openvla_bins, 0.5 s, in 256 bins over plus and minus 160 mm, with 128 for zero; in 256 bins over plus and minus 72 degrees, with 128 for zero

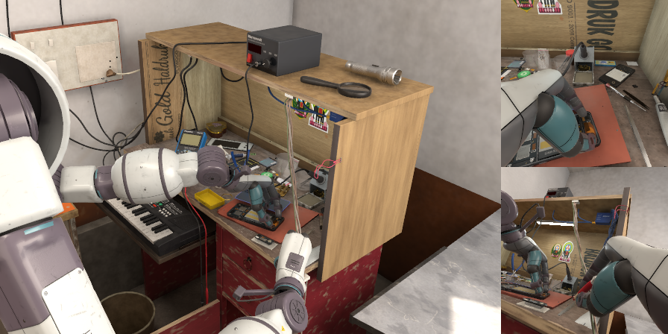R 100 198 1245, 6 4 100, 38 -92 1, 0, tips 22 43 153, 24 70 155, 9 56 79. L 64 142 1436, 42 88 20, -49 41 -77, 20, tips 22 -30 153, 23 -86 154, 9 -54 93. Base. Camera 1592, 3 -88 -47

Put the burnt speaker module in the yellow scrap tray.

128 128 128 128 128 128 0 128 128 128 128 128 128 128 128 128 128 127 127 128 128 128 24 128 122 128 128 133 128 128 128 128 128 128 128
